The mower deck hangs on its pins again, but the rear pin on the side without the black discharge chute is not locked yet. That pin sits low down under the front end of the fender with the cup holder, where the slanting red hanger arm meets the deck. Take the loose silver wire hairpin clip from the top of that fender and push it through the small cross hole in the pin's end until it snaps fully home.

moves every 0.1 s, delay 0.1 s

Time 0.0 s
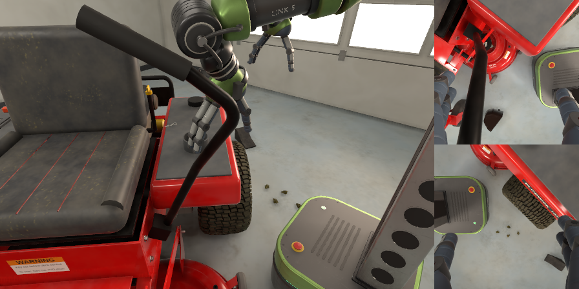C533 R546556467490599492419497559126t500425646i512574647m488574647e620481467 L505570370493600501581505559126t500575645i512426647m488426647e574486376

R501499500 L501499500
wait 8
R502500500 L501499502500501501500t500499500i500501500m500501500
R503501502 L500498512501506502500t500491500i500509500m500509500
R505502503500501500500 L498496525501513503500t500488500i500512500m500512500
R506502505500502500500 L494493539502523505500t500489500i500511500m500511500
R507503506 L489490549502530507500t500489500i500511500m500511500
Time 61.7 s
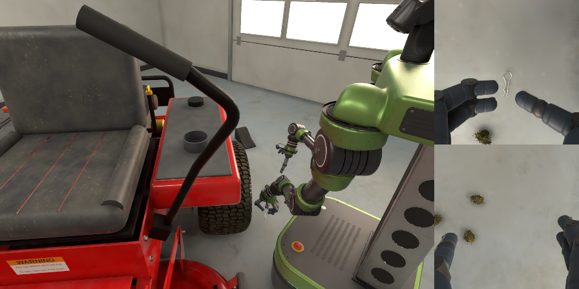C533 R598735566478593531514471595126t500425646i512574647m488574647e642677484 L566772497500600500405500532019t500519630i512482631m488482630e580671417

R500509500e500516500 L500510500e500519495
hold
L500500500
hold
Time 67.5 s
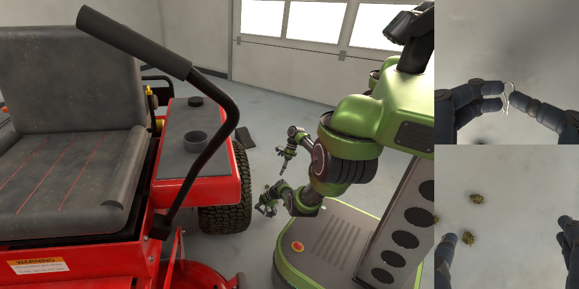C533 R598739566478593531514471595126t500425646i512574647m488574647e642683484 L566779498500600500406500533005t500511629i512489631m488489631e581676420

hold
L500499500
hold
L500498500
R500495500e500496500 L500495499e500497500
R500489500e500490500 L500490499e500490500
R500481500e500482500 L500482500e500482501
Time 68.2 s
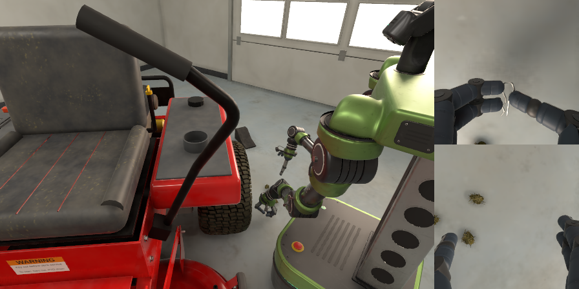C533 R598739566478593531514471595126t500425646i512574647m488574647e642683484 L566779498500600500406500533005t500511629i512489631m488489631e580676419

R500474500e500477500 L500474500e500478499
R500468499e500474500 L500468500e499477496
R500467499e500474500 L500467500e499476495
R500470499e500474500 L500470500e500475498
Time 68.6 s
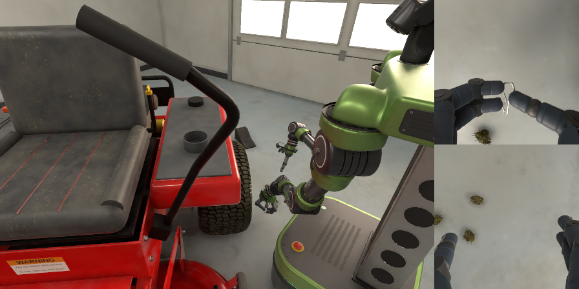C533 R598731566478593531514471595126t500425646i512574647m488574647e642676484 L566771498500600500406500533005t500511629i512489631m488489631e580670418

R500473500e500474501 L500473499e500474500
R500474500e500474501 L500474499e500473501
R500473500e500474501 L500474500e500473501
R500474499e500474500 L500474500e500473502
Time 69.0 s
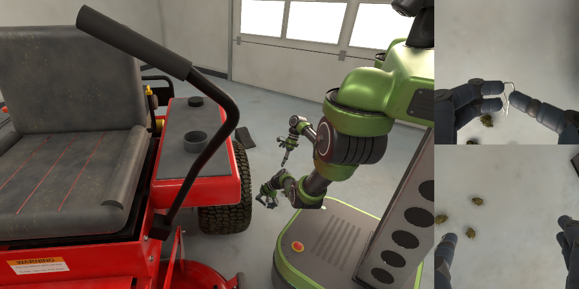C533 R598721566478593531514471595126t500425646i512574647m488574647e642667484 L566761498500600500406500533005t500511629i512489631m488489631e580661418

R500473499e500474500 L500474500e500473501
R500474499e500474500 L500474500e500473501
R500474500e500474501 L500474500e500474501
R500475500e500474501 L500475500e500474501
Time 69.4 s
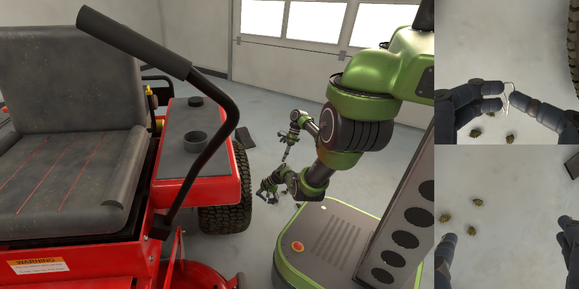C533 R598712566478593531514471595126t500425646i512574647m488574647e642658484 L566752498500600500406500533005t500511629i512489631m488489631e580652418

R500477500e500474501 L500477499e500473503
R500482500e500476500 L500482499e500473507
R500489499
hold
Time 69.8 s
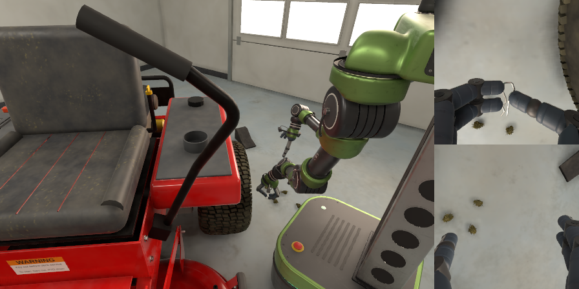C533 R598705566478593531514471595126t500425646i512574647m488574647e642649484 L566744498500600500406500533005t500511629i512489631m488489631e580643418

hold
R500498500
L500498500
hold
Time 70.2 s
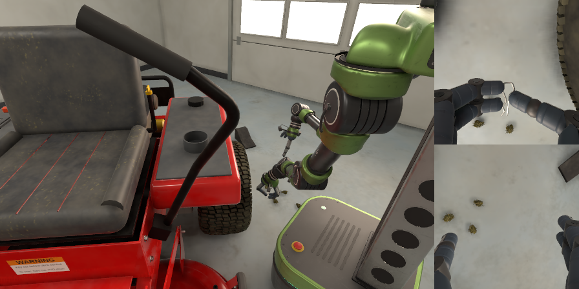C533 R598704566478593531514471595126t500425646i512574647m488574647e642648484 L566743498500600500406500533005t500511629i512489631m488489631e580641419

hold
L497496497501502503500
L494492493503506507500
L490486486505510512500
L488482479507513515500
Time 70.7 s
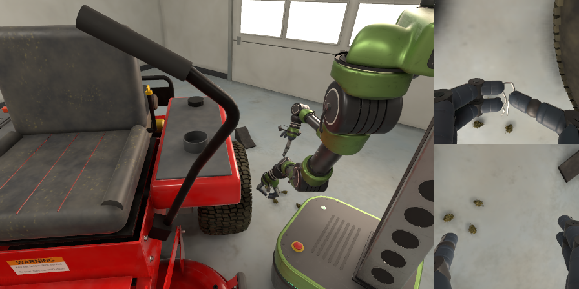C533 R598704566478593531514471595126t500425646i512574647m488574647e642648484 L565742497497600501406497535005t500511629i512489631m488489631e581642416

L488478472508515517500
L489476467509517518500
L491474463509518518500
L491472460509518518500
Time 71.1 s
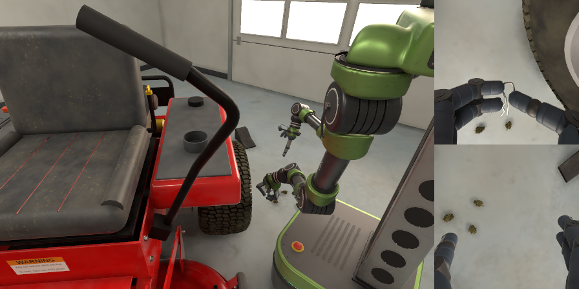C533 R598704566478593531514471595126t500425646i512574647m488574647e642648484 L561735489479597511416476549005t500511629i512489631m488489631e581649396

L491470458508518517500
L491469457507518517500
L491467455506519517500
L490466454505519518500
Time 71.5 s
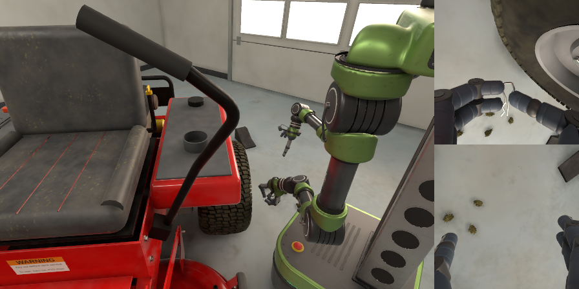C533 R598704566478593531514471595126t500425646i512574647m488574647e642648484 L558725475464589526435456562005t500511629i512489631m488489631e578651370

L489466453504519518500
L488466453503519519500
L486467452501518520500
L484468451498517521500
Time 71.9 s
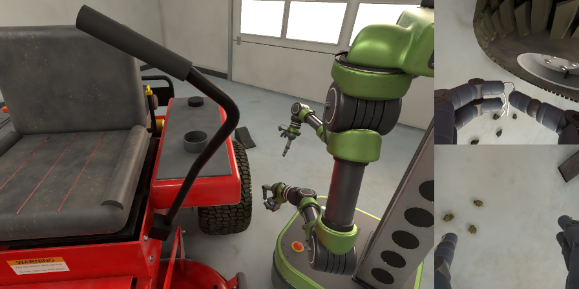C533 R598704566478593531514471595126t500425646i512574647m488574647e642648484 L554713460453579539461442571005t500511629i512489631m488489631e574646347

L480472452496514521500
L477476453493511522500
L472482456492506523500
L468488460490502524500
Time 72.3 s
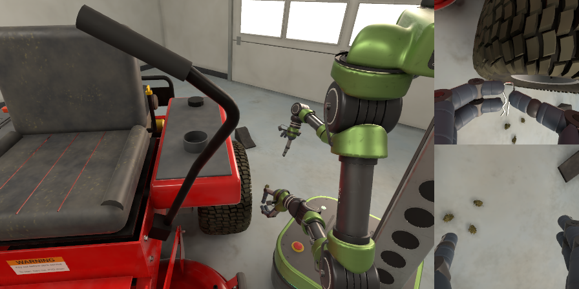C533 R598704566478593531514471595126t500425646i512574647m488574647e642648484 L547703443443568546490439578005t500511629i512489631m488489631e575637327

L463494466489497523500
L461498470489493522500
L458500475489490521500
L456501478489488521500
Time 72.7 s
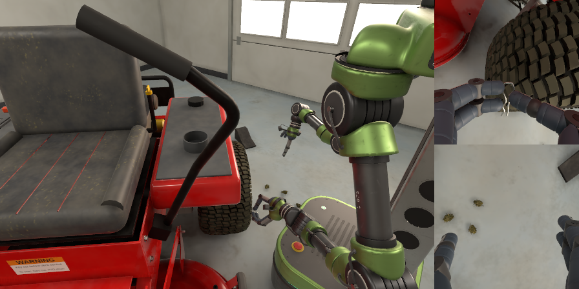C533 R598704566478593531514471595126t500425646i512574647m488574647e642648484 L535700430425555537504449586005t500511629i512489631m488489631e588633322

L453502481488487520500
L450502483488486519500
L449501485488486518500
L449500486489487517500
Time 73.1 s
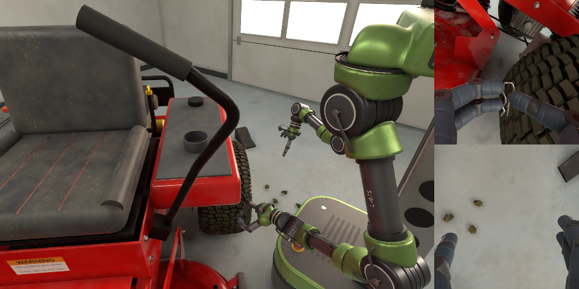C533 R598704566478593531514471595126t500425646i512574647m488574647e642648484 L519700423410539518502463593005t500511629i512489631m488489631e602637333

L450499487489488516500
L450499488488490514500
L452498489488491513500
L453498490488492512500
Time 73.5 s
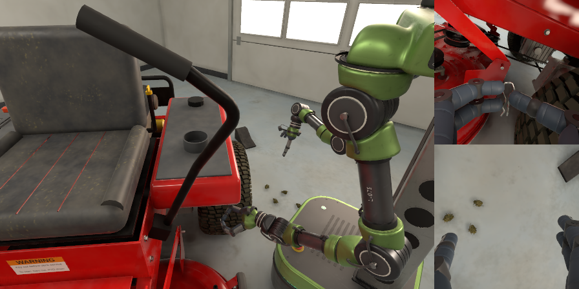C533 R598704566478593531514471595126t500425646i512574647m488574647e642648484 L501700418402521500494475597005t500511628i512489631m488489631e605643349

L455498492488493511500
L457499494487495510500
L459500496487497508500
L461501498487498507500
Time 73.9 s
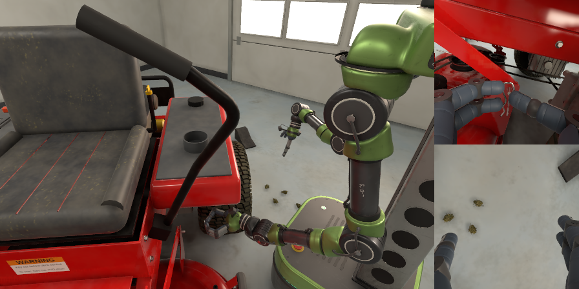C533 R598704566478593531514471595126t500425646i512574647m488574647e642648484 L485699415401507489488489599005t500511628i512489631m488489631e600648362

L463502501486500505500
L466504504486501504500
L472505507486502503500
L478506509488503502500
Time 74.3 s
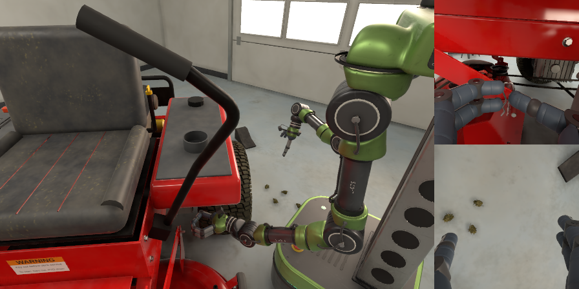C533 R598704566478593531514471595126t500425646i512574647m488574647e642648484 L472699414401498488488505599005t500511629i512489631m488489631e591650370

L485505508490503501500
L490505507493502500500
L495503504
hold
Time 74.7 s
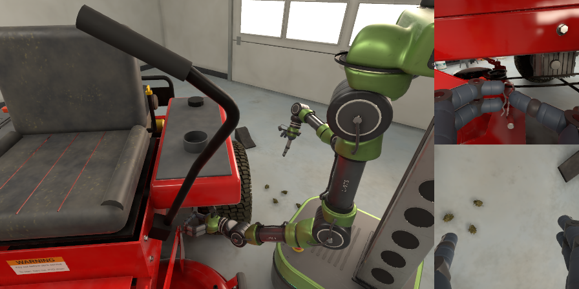C533 R598704566478593531514471595126t500425646i512574647m488574647e642648484 L465701417401494492491518598005t500511629i512489631m488489631e585651374

hold
hold
L500500500500501500500
L499501501
L498502501
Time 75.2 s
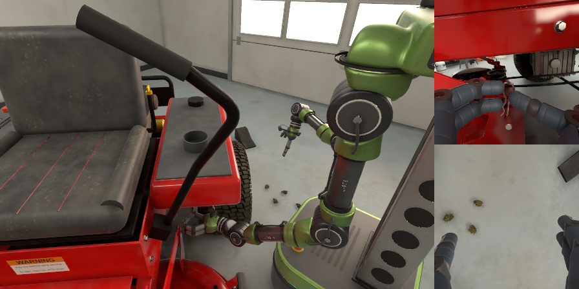C533 R598704566478593531514471595126t500425646i512574647m488574647e642648484 L464702418400494492491519598005t500511629i512489631m488489631e584651374

L498503501
L498504500
L499504500t500478482i500520486m500520486
L499505499
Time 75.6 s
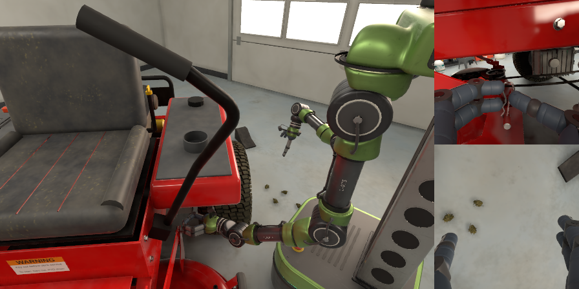C533 R598704566478593531514471595126t500425646i512574647m488574647e642648484 L464703418400494493492519598005t500511629i512489631m488489631e583651375

L499505499
L499506498
L500506498
L500507498
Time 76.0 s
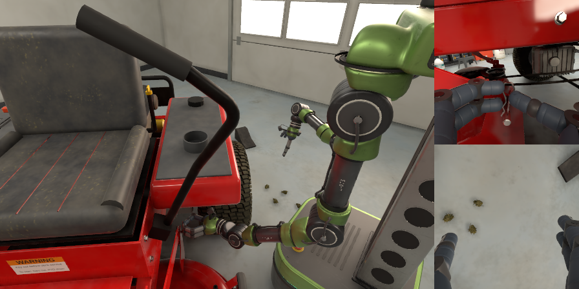C533 R598704566478593531514471595126t500425646i512574647m488574647e642648484 L463705418400494493492519598005t500511629i512489631m488489631e581651376

L500507499
L500507499
L500506499
L500506498
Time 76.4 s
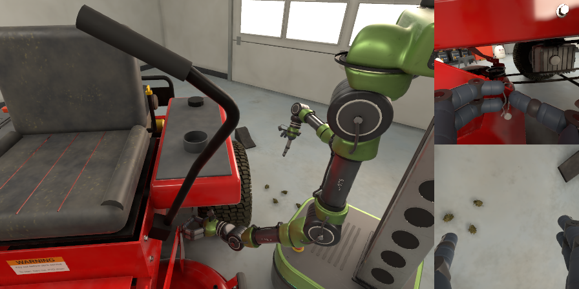C533 R598704566478593531514471595126t500425646i512574647m488574647e642648484 L463707418400494493492519598005t500511629i512489631m488489631e580651376

L500505499
L500505499
L500505499
L500507498
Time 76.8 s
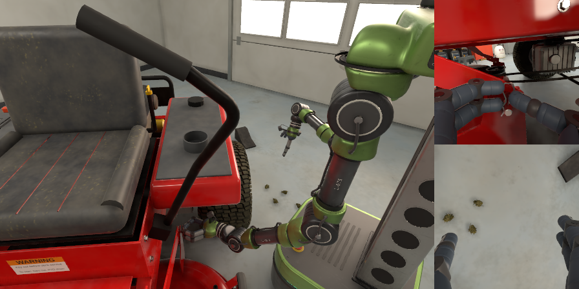C533 R598704566478593531514471595126t500425646i512574647m488574647e642648484 L463709417400494493492519598005t500511628i512489631m488489631e578651377

L500508498
hold
L500507498
Lt500477481m500520487
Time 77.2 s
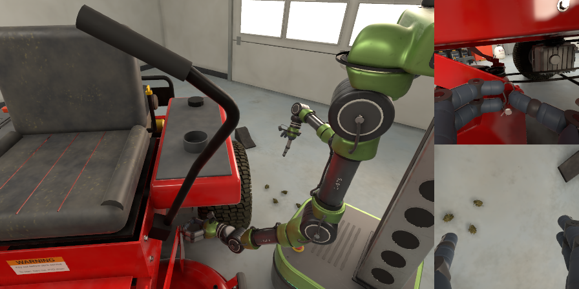C533 R598704566478593531514471595126t500425646i512574647m488574647e642648484 L463709417400493493492519598005t500511628i512489631m488489631e577651377

L500505498
L500504499
L500501499
L500500499
hold
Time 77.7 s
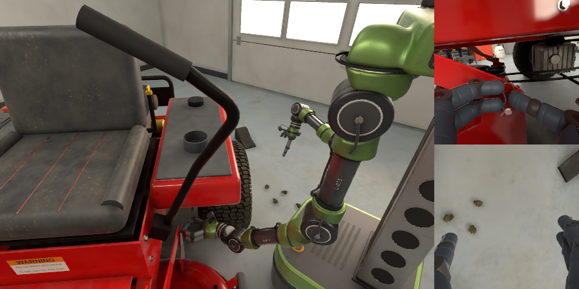C533 R598704566478593531514471595126t500425646i512574647m488574647e642648484 L463709417400494493492519598005t500511628i512489631m488489631e578651377

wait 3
L501499500
L501498500
L501497500
hold
